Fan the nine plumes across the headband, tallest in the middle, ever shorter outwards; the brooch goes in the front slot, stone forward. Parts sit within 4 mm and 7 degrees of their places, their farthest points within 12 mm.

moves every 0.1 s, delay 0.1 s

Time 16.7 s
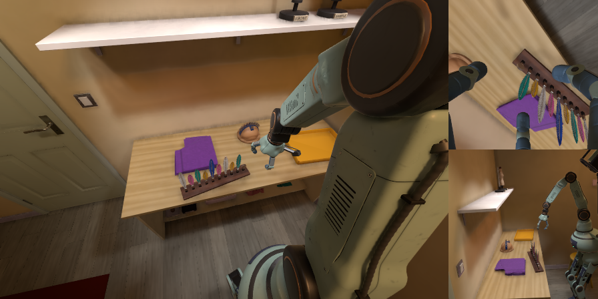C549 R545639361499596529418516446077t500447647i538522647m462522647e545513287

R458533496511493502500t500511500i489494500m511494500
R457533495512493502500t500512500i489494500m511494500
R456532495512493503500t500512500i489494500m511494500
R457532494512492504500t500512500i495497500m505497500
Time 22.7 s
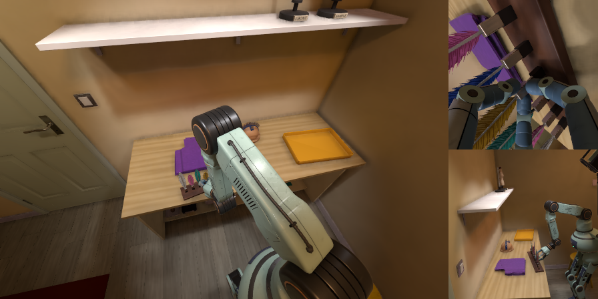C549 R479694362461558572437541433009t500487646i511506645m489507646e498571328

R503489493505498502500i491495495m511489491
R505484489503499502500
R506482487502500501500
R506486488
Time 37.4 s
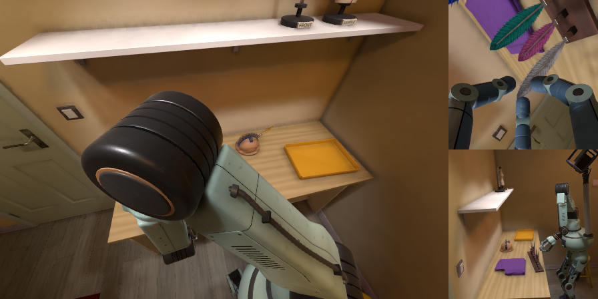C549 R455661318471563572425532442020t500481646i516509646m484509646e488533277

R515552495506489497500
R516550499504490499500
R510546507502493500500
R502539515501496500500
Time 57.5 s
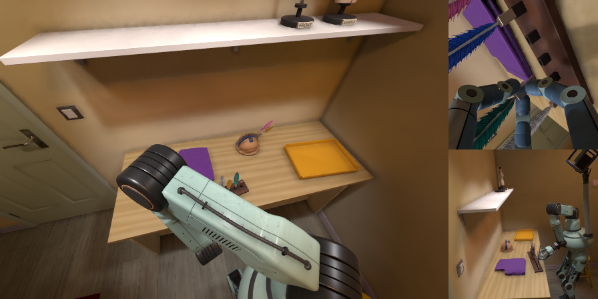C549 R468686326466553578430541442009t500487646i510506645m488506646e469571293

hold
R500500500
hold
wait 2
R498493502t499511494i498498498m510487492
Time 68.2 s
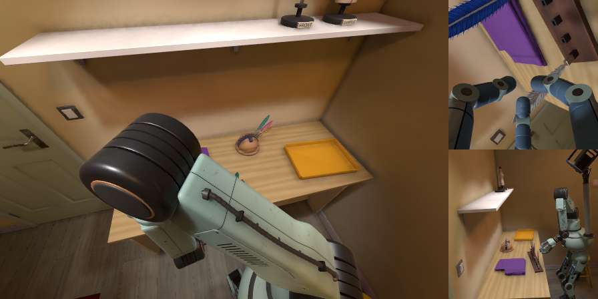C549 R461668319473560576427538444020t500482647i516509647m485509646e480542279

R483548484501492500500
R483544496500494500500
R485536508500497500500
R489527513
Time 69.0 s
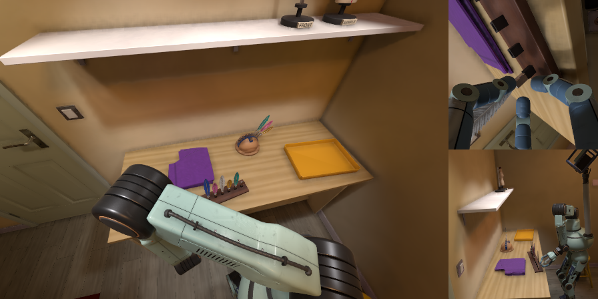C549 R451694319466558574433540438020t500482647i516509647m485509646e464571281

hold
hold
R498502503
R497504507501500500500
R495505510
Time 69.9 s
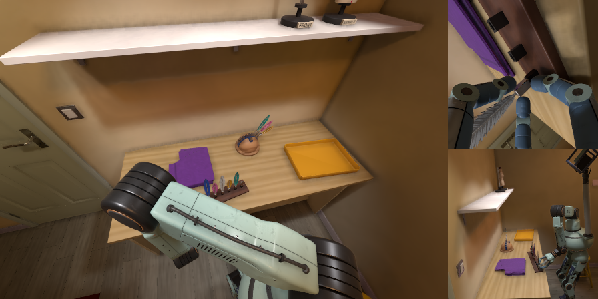C549 R448696324467557575432540439020t500482647i516509647m485509646e464574285

hold
hold
Rt500505500i495497500m504498500
hold
Rt500505500i495497500m504498500
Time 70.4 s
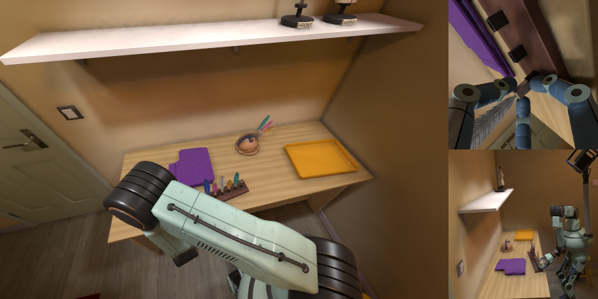C549 R448697325466557575432540439016t500484647i514508647m486508647e465575286

Rt500501500i498499499m501500500
Rt500505497i494497496m505497497
Rt500509495i489494493m510493493
Rt500511494i488493493m513491492
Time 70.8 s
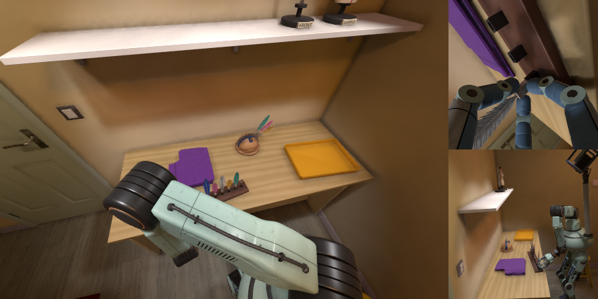C549 R448697325466557575432540439010t500487646i511506646m488508646e465575286

hold
R500500500
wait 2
R500499500499500499500
R500498500497500498500
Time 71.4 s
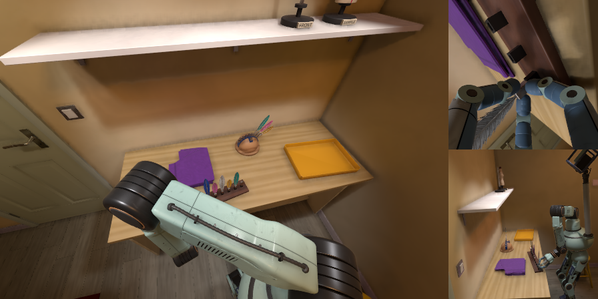C549 R448697325467557575432540439009t500487646i510506645m489507646e465575286

R501496500496499499500
R501495499
R501494498502498501500
R501494497506497502500i490494495m511490493
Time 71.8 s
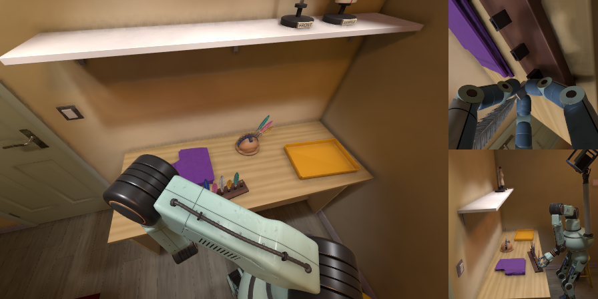C549 R448695324466560572433539437008t500487646i510506646m489507646e466571287

R502493497507497503500
R502492496507498503500
R504487492
R506483488502499501500
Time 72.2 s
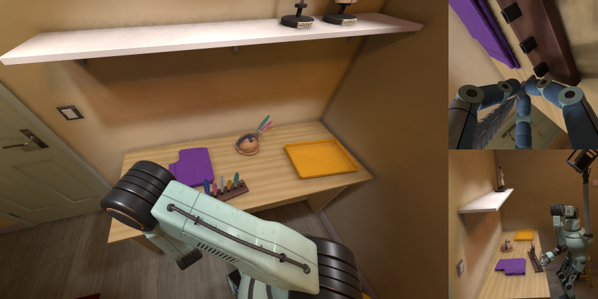C549 R449692323462552576434542438008t500487646i509505646m489507646e465573285

R505484488
R504488489
R502493494
Ri491495494m511489493
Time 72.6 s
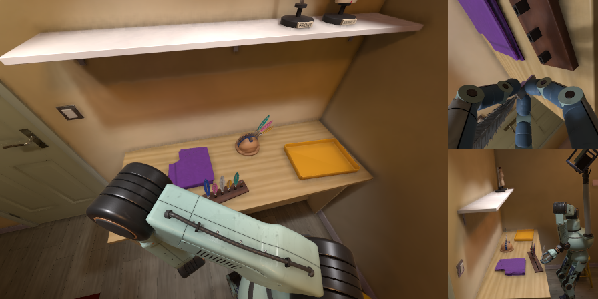C549 R451685318461551576434542438008t500487646i509505646m489507646e465568280

hold
hold
R501495505500501500500
R502488510
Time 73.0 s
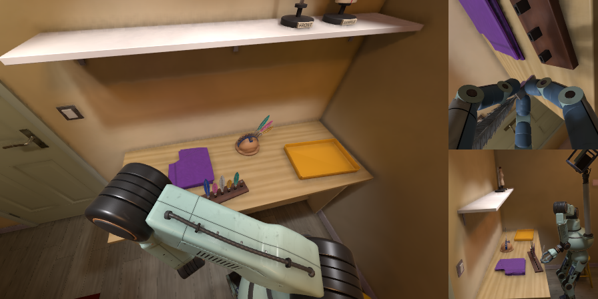C549 R451685318461551576434542438008t500487646i509505646m489507646e465568279

R504478519498502500500
R506470526497504500500
R508464532497505500500
R509462534496505500500
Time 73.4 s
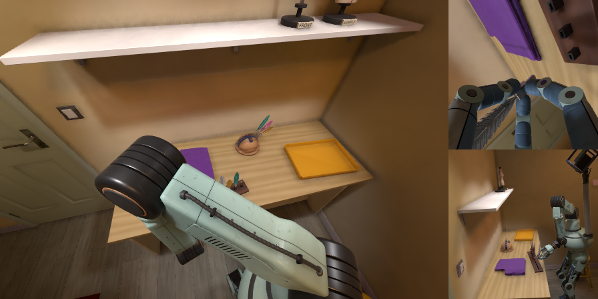C549 R453674327464553577431540440008t500487646i509505646m489507646e472557285

R510462535496504501500
R511463538497504501500t499510495i492495495m511488492
R512466539497504501500
R513469541497504502500
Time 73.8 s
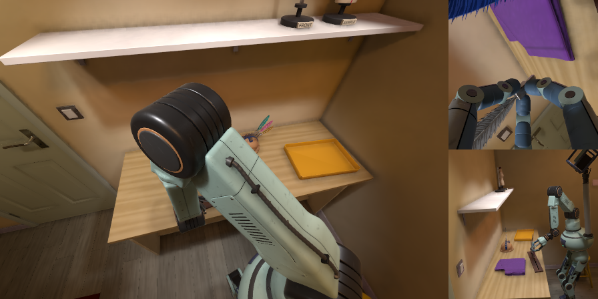C549 R458658343468557576427537442008t500487646i509505646m488507646e489539292

R517474542497503502500
R521480543497502502500
R526486543498502502500
R530492543498502502500
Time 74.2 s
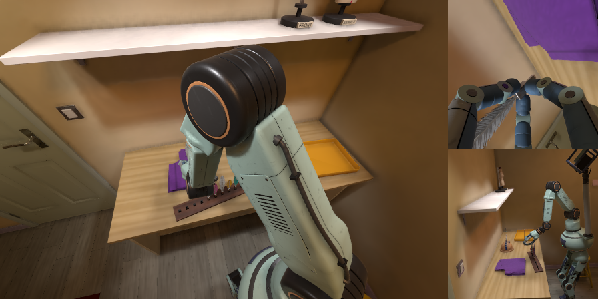C549 R466648361469560574424532443008t500487646i509505646m488506646e506529297

R534498540498502502500
R537502538t499510495i493495495
R539505536499501501500
R540507534499501502500
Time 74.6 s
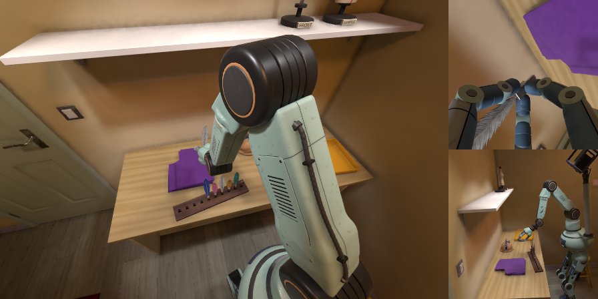C549 R481647378470561574422529444008t500487646i509505646m488506646e517528305

R542508533499501502500
R542509530499501501500t499510495i494496496
R542509530499501501500
R543510530499500501500
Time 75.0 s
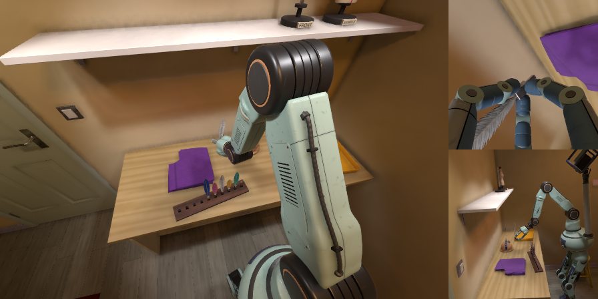C549 R500651392469561573421527445008t500487646i509505646m488506646e527532314

R544510530499500501500t499508496i496497498m509489493
R544510529499501502500t499507497i498498499m507491495
R544510529499501502500t499508496m508491494
R544510528499500501500t499509496
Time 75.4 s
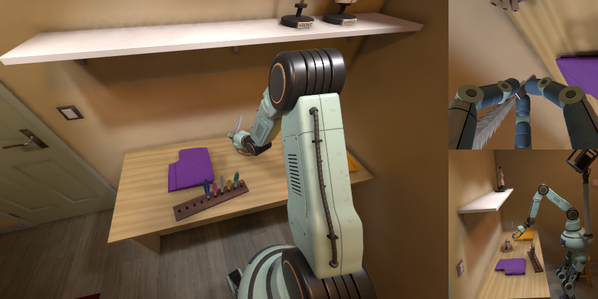C549 R519655405468562572420524445009t500487646i510505646m488506646e539537323

R544511528499500501500t499509496
R544511528499500501500
R544510527499500501500
R543510527
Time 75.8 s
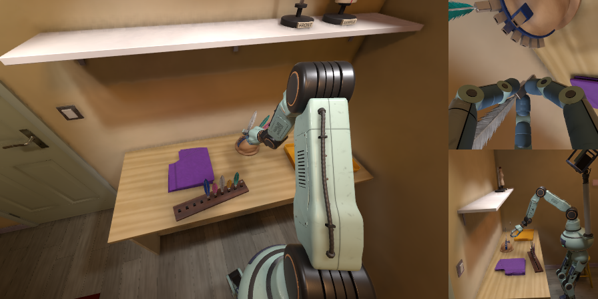C549 R538660417467563571420522444009t500487646i510505646m489506646e551545330

R537510525500501501500
R528510525
R513510529t499510495i496497498m509490494
R501512532t499509496i498498499m508491495
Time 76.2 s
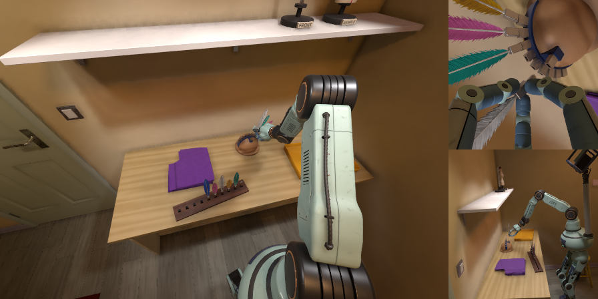C549 R553664428467563571419520444009t500487646i510505646m489506646e560553335

R494513525t499509495i497498498m508491494
R493511514t499510495i496497497m510490493
R496506505500500500500t499509495i497498498m508490494
Rt499508496i498498499m508491495
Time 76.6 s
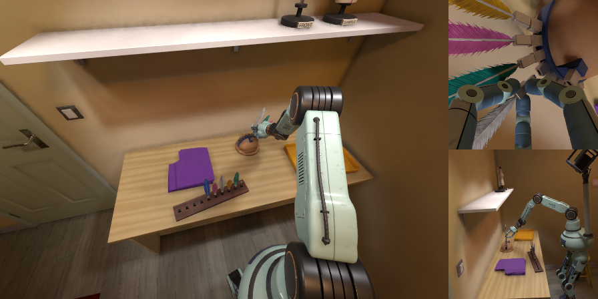C549 R551669437467563571419521444009t500487646i510505646m489507646e560562340

Rt499508496
Rt499509496
hold
R499501500501500501500
R498503500502500502500
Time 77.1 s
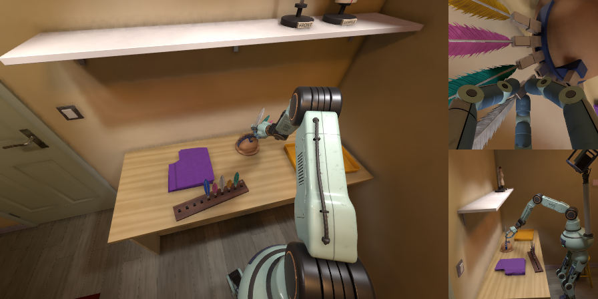C549 R551669437467563571419520444009t500487646i510505646m488507646e560563340

R499504500502499501500
R499504500500499500500
R499503500499499500500
R499503500499499500500
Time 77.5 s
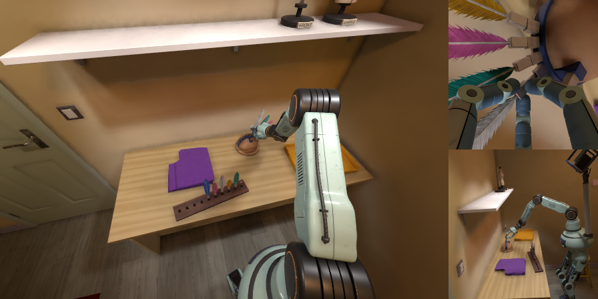C549 R550671438466561571420520444009t500487646i510505646m488507646e560565341

R500504500498498499500
R499505500498498499500
R499505500498498499500
R498506500
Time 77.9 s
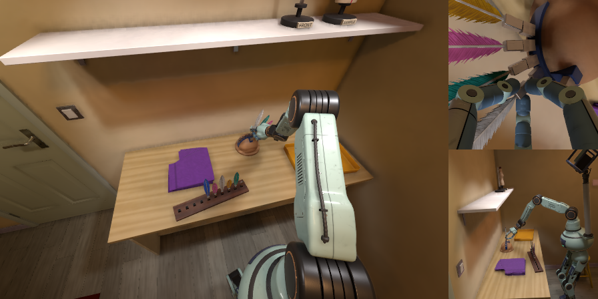C549 R550673437464563569421520441009t500487646i510505646m488507646e560566341

R499506500499499500500
R499506500499499500500
hold
R499502500t499509496m509490494
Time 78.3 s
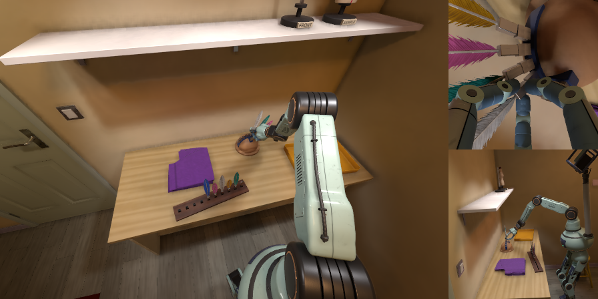C549 R550675438464564567422519440009t500487646i510505646m488506646e561568342

R500500500t499510495i497498498m510490493
Rt499510494
Rt499510494
Rt499510495
hold
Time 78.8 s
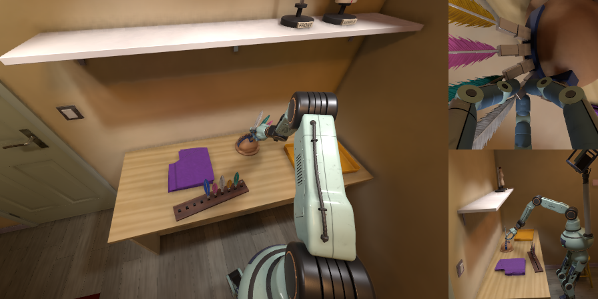C549 R550675437464564567422519440008t500487646i510505646m488506646e561567342

hold
Rt499505497i498499499m506494496
R500500499t500501500i499500500m501499500
Rt500499500i501501500m499501500
Rt500499500
R500500500
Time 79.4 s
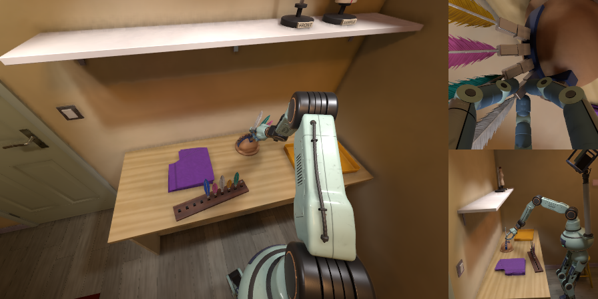C549 R550675437464564567422519440011t500485646i510506646m487508646e561567342

hold
hold
R502498495
R504496490t500501499m500499499
R507492485
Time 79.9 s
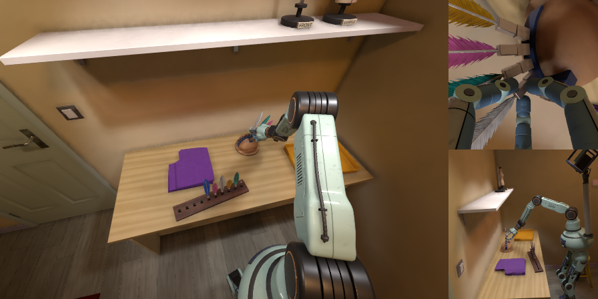C549 R550674436464564567422519440012t500485646i511506646m487508646e561567341

R510489481i502501500m500499500
R514491471t500499501i503501501m499500501
R516495463i503502501m499501501
R517499461t500498501
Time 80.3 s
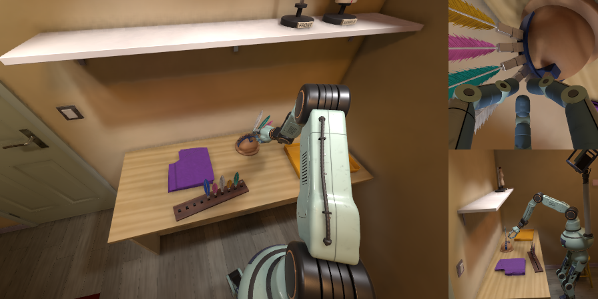C549 R554671427464564567422519440012t500486645i512507646m487507646e563559338

R515503464
R510504474500500500500
R507503483
R503502492
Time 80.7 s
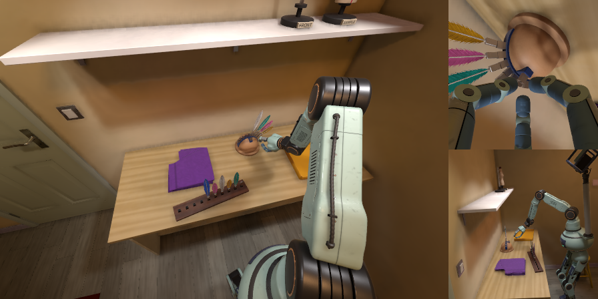C549 R560671413464564567422519440016t500484646i514508647m486508646e568554334

hold
hold
hold
B500501500
B502503500
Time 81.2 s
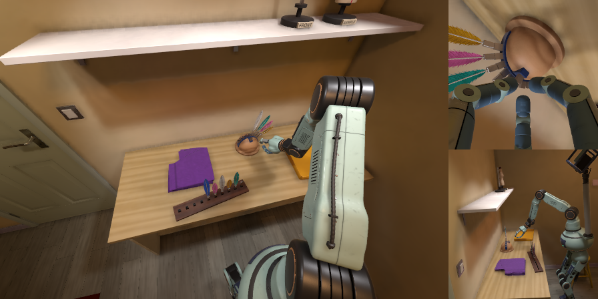C549 R561672410464564567422519440016t500484646i514508647m486508646e569554334

B504506500
B506510500
B507514500
B509517500
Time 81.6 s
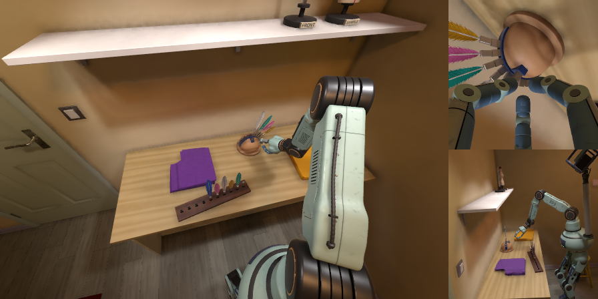C549 R561672410464564567422519440016t500484646i514508647m486508646e569554333

B511520500
B513522500
B515525500
B516528500
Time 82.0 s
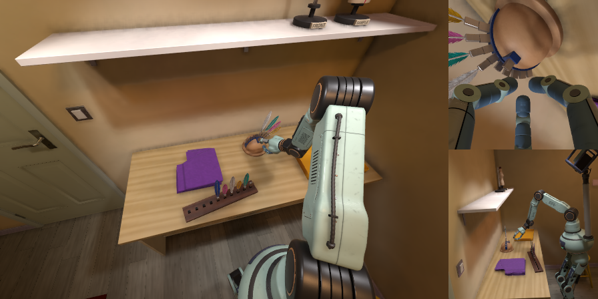C549 R561672410464564567422519440016t500484646i514508647m486508646e570554333

B517530500
B519532500
B520534500
B520536500
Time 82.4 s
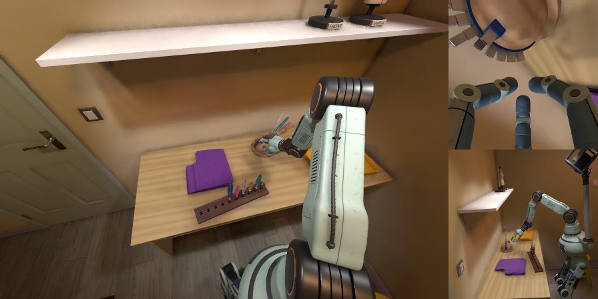C549 R561672411464564567422519440016t500484646i514508647m486508646e571554334

B521537500
B521538500
B522539500
B522539500
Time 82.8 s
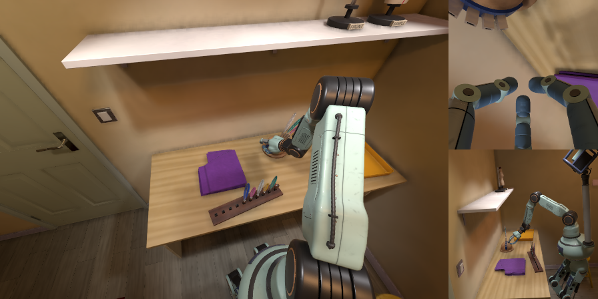C549 R561672410464564567422519440016t500484646i514508647m486508646e571554333

B523539500
B523539500
B522539500
B522538500
